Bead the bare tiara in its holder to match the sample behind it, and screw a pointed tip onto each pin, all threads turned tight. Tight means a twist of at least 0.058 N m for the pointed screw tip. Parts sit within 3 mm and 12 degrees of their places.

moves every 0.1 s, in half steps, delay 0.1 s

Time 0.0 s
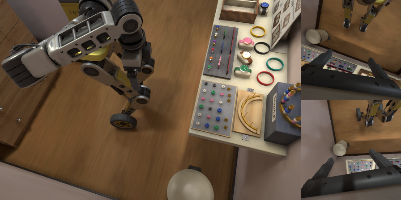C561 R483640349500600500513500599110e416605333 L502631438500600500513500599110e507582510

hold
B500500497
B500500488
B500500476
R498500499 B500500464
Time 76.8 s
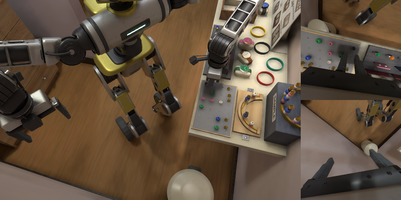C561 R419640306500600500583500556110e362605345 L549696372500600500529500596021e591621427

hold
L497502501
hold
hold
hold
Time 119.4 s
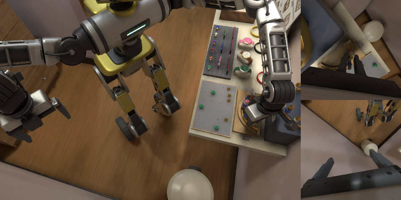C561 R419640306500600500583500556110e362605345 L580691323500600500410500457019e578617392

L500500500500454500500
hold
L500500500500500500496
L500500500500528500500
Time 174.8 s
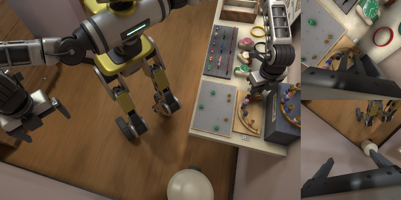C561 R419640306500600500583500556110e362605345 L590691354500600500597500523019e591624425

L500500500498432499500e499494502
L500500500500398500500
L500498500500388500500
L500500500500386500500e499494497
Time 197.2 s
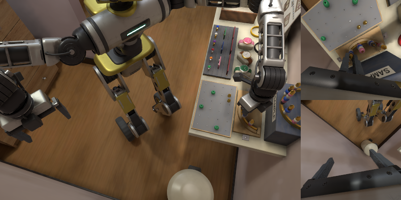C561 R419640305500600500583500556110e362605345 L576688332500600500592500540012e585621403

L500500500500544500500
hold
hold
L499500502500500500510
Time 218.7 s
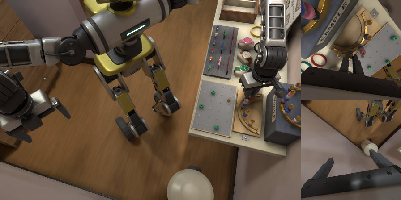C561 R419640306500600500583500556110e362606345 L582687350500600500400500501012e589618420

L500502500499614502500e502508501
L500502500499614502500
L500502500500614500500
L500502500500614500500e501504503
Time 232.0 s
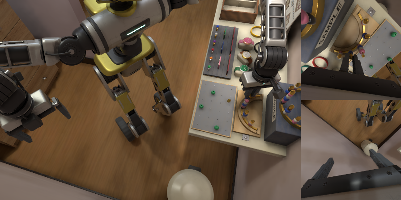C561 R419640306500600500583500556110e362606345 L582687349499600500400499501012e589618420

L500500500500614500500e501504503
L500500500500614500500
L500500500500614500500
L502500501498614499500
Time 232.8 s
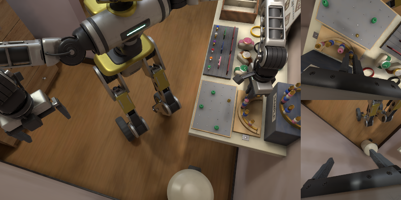C561 R419640306500600500583500556110e362606345 L582687349500600500521500598012e590622420

L502500501500614500500e500500500
L500500500500614500500
L500500500500614500500
L500502500500606500500
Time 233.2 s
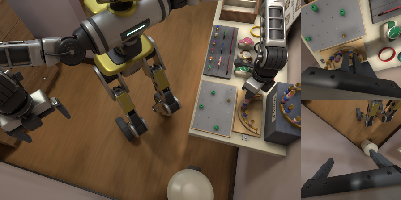C561 R419640306500600500583500556110e362606345 L582687349500600500581500558012e590622420

L500500500500568500500
hold
L500500500500504500500
hold
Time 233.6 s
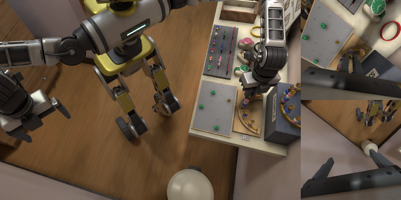C561 R419640306500600500583500556110e362606345 L582687349500600500599500511012e590623420

L500500500500500500510
L500500500500500500507
hold
hold
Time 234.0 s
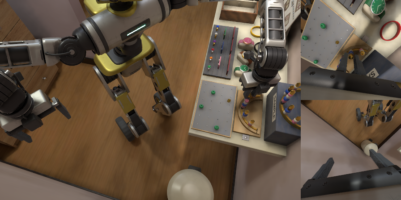C561 R419640306500600500583500556110e362606345 L582687349500600500599500511019e590623420

L500500500500492500500
L500500500500454500500e499492502
L500500500500412500500
L501500498500390500500
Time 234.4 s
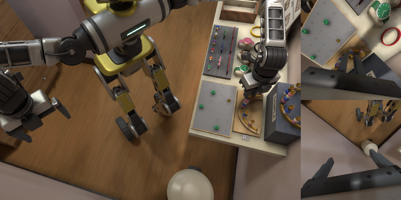C561 R419640306500600500583500556110e362606345 L582687349500600500594500533019e590623420

L500500500500386500500
L500500500500386500500e498492499
L500500500500386500500
L500500500500386500500
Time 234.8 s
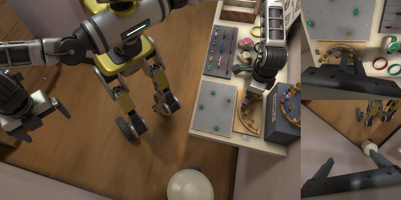C561 R419640306500600500583500556110e362606345 L582688349500600500539500592019e590622420

L500500500500386500500
L500500500500386500500e498490499
L500500500500386500500
L500500500500386500500
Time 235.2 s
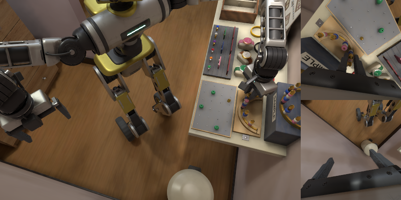C561 R419640306500600500583500556110e362606345 L582688349500600500458500591019e590620420

L500500500500386500500
L500500500500386500500e498490499
L500500500500386500500
L500500500500386500500
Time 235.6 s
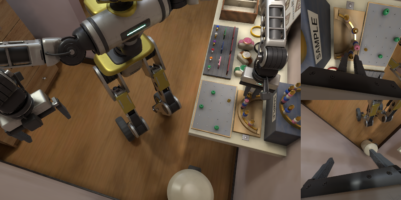C561 R419640306500600500583500556110e362606345 L582688349500600500404500529019e590619420

L500500500500394500490
L500500500500432500500e497490497
L500500500500474500500
hold
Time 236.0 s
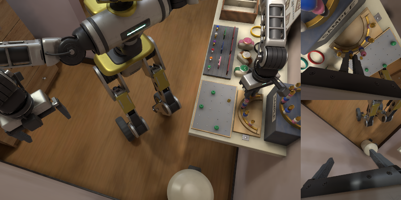C561 R419640306500600500583500556110e362606345 L582688349500600500405500469012e589618420

L500500500500508500500
L500500500500548500496
L500500500500590500500
L500500500500610500500
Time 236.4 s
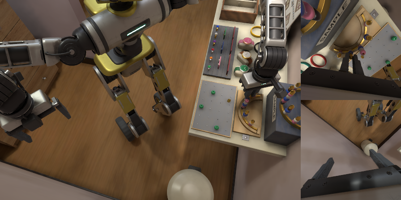C561 R419640306500600500583500556110e362606345 L582688349500600500400500491012e589618420

L500500500500614500500
L500500500500614500500e500500500
L500500500500614500500
L500500500500614500500
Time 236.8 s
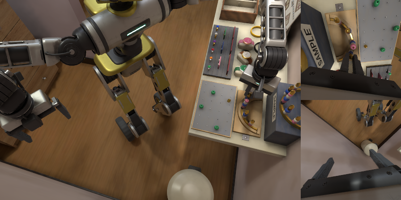C561 R419640306500600500583500556110e362606345 L582688349500600500426500568012e590619420

L500500500500614500500
L500500500500614500500
L500500500500614500500e501504503
L500500500500614500500
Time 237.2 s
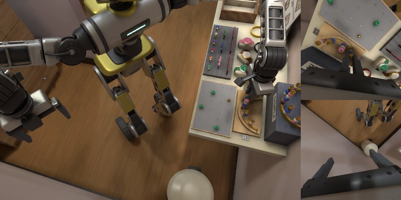C561 R419640306500600500583500556110e362606345 L582688349500600500501500600012e590621420

L500500500500614500500
L500500500500614500500
L500500500500614500500e500498504
L500500500500614500500
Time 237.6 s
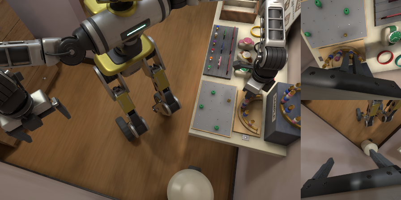C561 R419640306500600500583500556110e362606345 L582688349500600500575500566012e590623420

L500500500500606500500
L500500500500566500500
L500500500500526500500
hold
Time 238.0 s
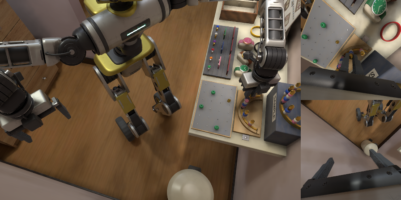C561 R419640306500600500583500556110e362606345 L582688349500600500599500511012e590623420

hold
L500500500500498500510
L500500500500498500507
hold
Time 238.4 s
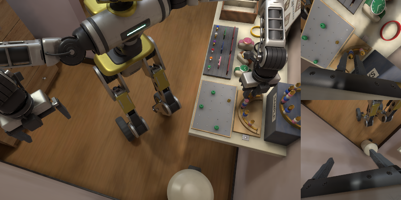C561 R419640306500600500583500556110e362606345 L582688349500600500599500511022e590623420

hold
L500500500500492500500
L500500500500454500500
L500500500500412500500
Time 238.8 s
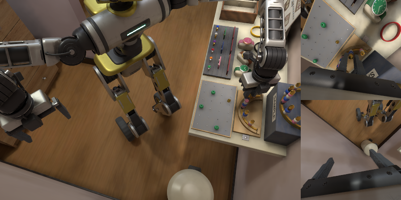C561 R419640306500600500583500556110e362606345 L582688349500600500598500517019e590623420

L500500500500392500500e498490499
L500500500500388500500
L500498500500386500500
L500500500500386500500
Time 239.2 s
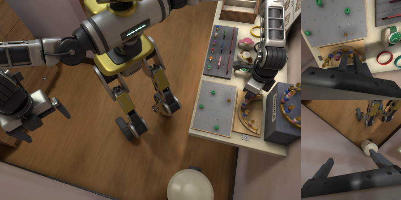C561 R419640306500600500583500556110e362606345 L582688349500600500558500582019e590622420

L500500500500386500500e498490499
L500500500500386500500
L500500500500386500500
L500500500500386500500
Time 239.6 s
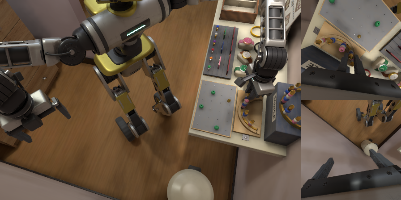C561 R419640306500600500583500556110e362606345 L582687349500600500478500598019e590620420

L500500500500386500500
L500500500500386500500e498490499
L500500500500386500500
L500500500500386500500
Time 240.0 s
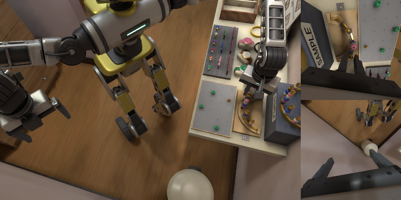C561 R419640306500600500583500556110e362606345 L582688349500600500413500549019e590619420

L500500500500386500500
L500500500500394500481e497488501
L500500500500432500500
L500500500500472500500
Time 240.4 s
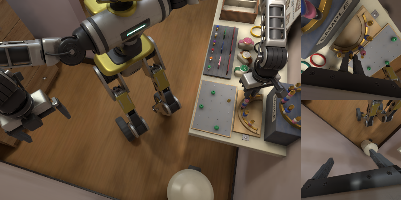C561 R419640306500600500583500556110e362606345 L582688349499600500404499474012e589618420

hold
L500500500500510500500
L500500500501550498500
L500500500500590500500
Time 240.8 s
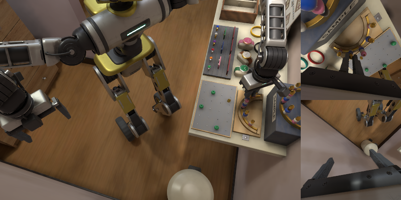C561 R419640306500600500583500556110e362606345 L582688349500600500402500482012e589618420

L500500500500608500500
L500500500500612500500
L500500500500614500500e500500500
L500500500500614500500
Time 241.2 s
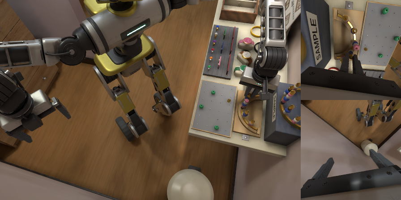C561 R419640306500600500583500556110e362606345 L582688349500600500414500551012e590620420

L500500500500614500500
L500500500500614500500
L500500500499614502500
L500500500499614502500e501502503
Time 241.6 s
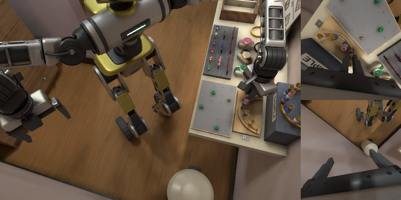C561 R419640306500600500583500556110e362606345 L582688349500600500480500598012e590621420

L500500500500614500500
L500500500498614499500
L500500500500614500500
L500500500500614500500
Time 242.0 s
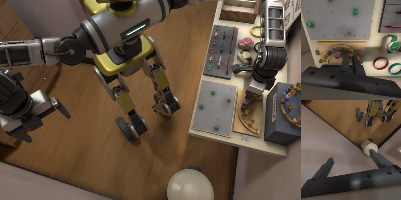C561 R419640305500600500583500556110e362606345 L582688349500600500559500581012e590622420

L500500500500616500500e500500500
L500498500500608500500
L500498500500568500500
L500498500500526500500
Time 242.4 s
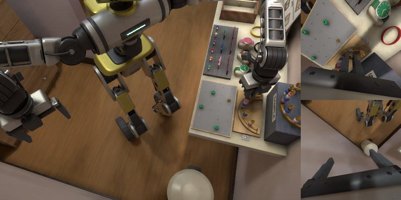C561 R419640305500600500583500556110e362606345 L582688349500600500599500516012e590623420

hold
hold
L500500500500500500510
L500500500500500500507
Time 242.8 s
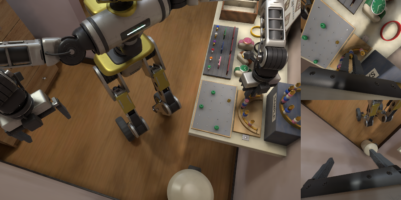C561 R419640305500600500583500556110e362606345 L582688349500600500599500511012e590623420

hold
L500500500
L500500500500492500500
L500500500500454500500
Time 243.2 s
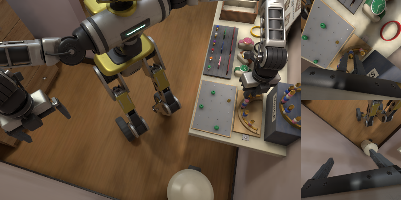C561 R419640306500600500583500556110e362606345 L582688349500600500599500512019e590623420

L500500500500412500500
L500500500500390500500e498492499
Re500496504 L500500500500386500500
L500498500500386500500
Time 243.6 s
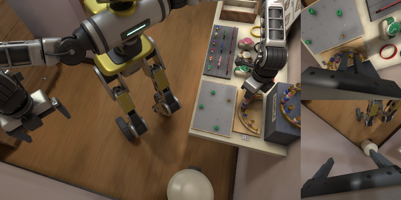C561 R419640306500600500583500556110e362606345 L582688349500600500573500569019e590622420

L499500502500386500500
L500502500500386500500
L500500500500394500500
L500500500500434500500e498492495
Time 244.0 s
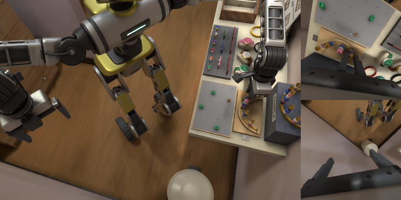C561 R419640306500600500583500556110e362605345 L582688349500600500498500600019e590621420

L500500500500476500500
L500498500500496500500
L500500500500500500481
hold
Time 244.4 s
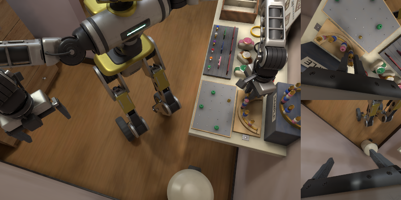C561 R419640306500600500583500556110e362605345 L582687349500600500479500598017e590620420

hold
hold
L500500500500508500500
L500500500500546500500
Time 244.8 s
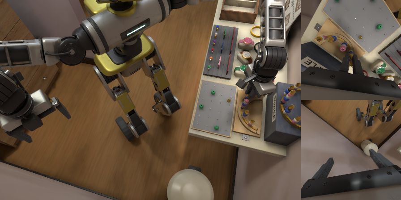C561 R419640306500600500583500556110e362605345 L582687349500600500479500598011e590620420

L500500500500588500500
L500500500500610500500
L500500500500614500500e501504503
L500500500500616500500
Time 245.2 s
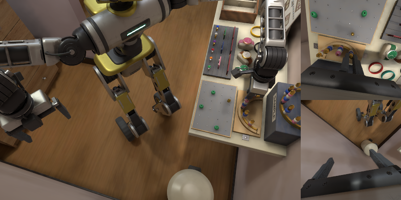C561 R419640306500600500583500556110e362605345 L582687349500600500540500592012e590622420

L500500500500616500500
L500500500500616500500
L500500500500608500500e500500500
L500500500500568500500
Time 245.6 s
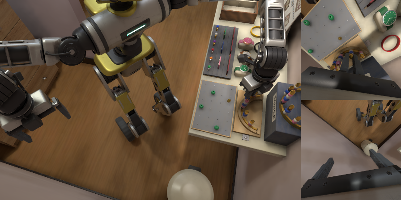C561 R419640306500600500583500556110e362605345 L582687349500600500595500531012e590623420

L500500500500526500500
hold
hold
L500500500500502500510
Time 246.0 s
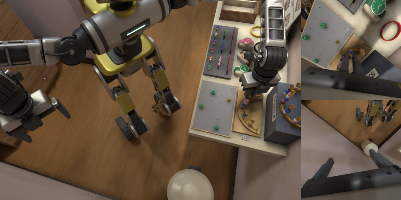C561 R419640306500600500583500556110e362605345 L582687349500600500599500512012e590623420

L500500500500502500508
L500498500500498500500
L500486500500488500500
L500472500500472500500
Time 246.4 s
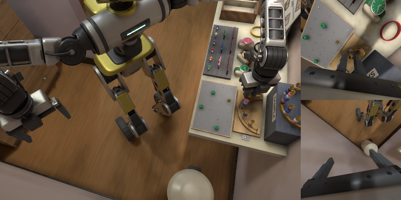C561 R419640306500600500583500556110e362605345 L582687349500600500599500513020e590623420

L497460501500438500500
L493454501500408500500
L486464503500398500500e496476500
L479480504502400501500e496478500
